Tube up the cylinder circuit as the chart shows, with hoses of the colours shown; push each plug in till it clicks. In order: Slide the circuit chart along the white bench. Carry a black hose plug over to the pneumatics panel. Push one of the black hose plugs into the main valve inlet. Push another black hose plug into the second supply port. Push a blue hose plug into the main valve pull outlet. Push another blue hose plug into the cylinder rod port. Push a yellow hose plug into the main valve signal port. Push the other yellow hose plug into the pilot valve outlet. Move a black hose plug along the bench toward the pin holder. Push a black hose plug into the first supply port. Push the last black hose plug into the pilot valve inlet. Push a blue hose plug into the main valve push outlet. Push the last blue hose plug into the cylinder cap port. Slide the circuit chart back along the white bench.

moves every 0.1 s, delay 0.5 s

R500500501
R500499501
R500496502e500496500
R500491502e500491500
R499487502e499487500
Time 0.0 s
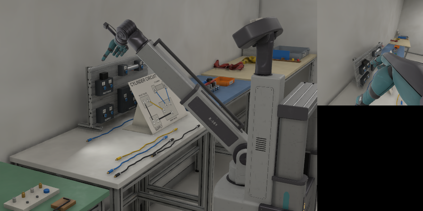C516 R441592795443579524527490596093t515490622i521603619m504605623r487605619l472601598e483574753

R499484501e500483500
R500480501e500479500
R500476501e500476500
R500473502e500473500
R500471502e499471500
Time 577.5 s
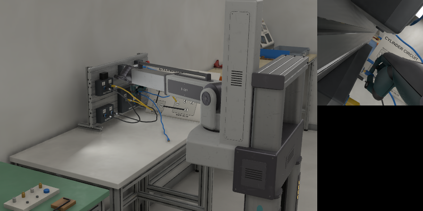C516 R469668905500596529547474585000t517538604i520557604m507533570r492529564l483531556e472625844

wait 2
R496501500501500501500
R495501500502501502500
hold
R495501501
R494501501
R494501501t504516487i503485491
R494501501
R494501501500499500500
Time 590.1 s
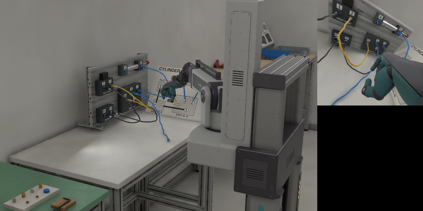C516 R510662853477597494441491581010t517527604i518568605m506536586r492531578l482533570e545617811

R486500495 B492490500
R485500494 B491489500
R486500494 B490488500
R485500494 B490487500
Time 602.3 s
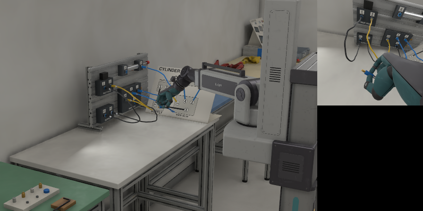C516 R504665829475591466434510575000t518537604i519557604m507532569r492529564l483531556e550619807

R497483506501510497500
R497490503500506499500t501515489i503487491
R498497502500502500500t501510492i502491495
Rt500507494i501493497
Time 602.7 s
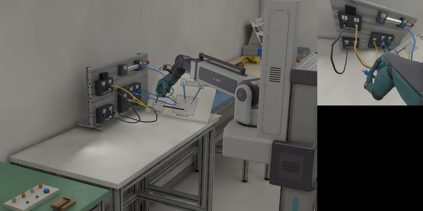C516 R502651834474593475456512589000t518537604i519557604m507532569r492529564l483531556e544606803

hold
R500500500i501493496
Ri502492495
hold
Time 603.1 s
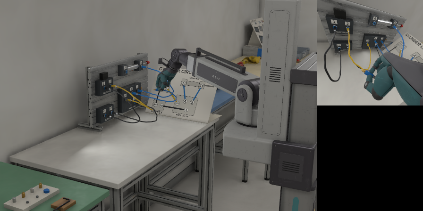C516 R500645836474594478467513594000t518537604i519557604m507532569r492529564l483531556e540599802

hold
R500501500
hold
hold
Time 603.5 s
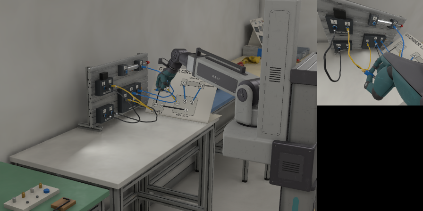C516 R501645836474594479467512594000t518537604i519558605m507532569r492529564l483531556e540599802

hold
hold
B503497500
B511490500
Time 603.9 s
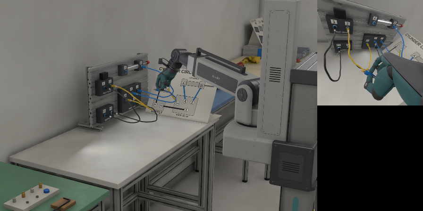C516 R501646836474594478467512594000t518537604i520558605m507532569r492529564l483531556e540600802

B522480500
B532472500
B538466500
R499500501 B540464500
B539465499
B534470499
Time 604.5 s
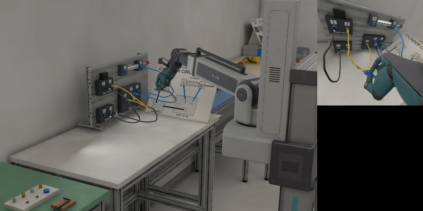C516 R500645838474594479467512594000t518537604i520558605m507532569r492529564l483531556e539600805

B526477500
B515487500
hold
hold
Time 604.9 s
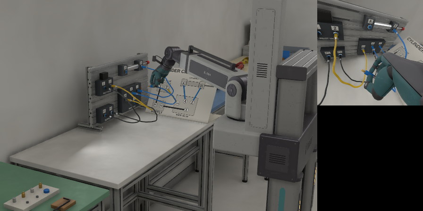C516 R492646859474594478467513594000t518537604i520558605m507532569r492529564l483531556e532600825

hold
hold
hold
hold
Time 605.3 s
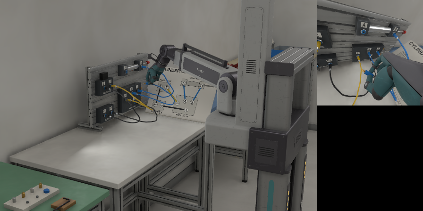C516 R487646874474594478467513594000t518537604i520558605m507532569r492529564l483531556e526600839

hold
hold
hold
hold
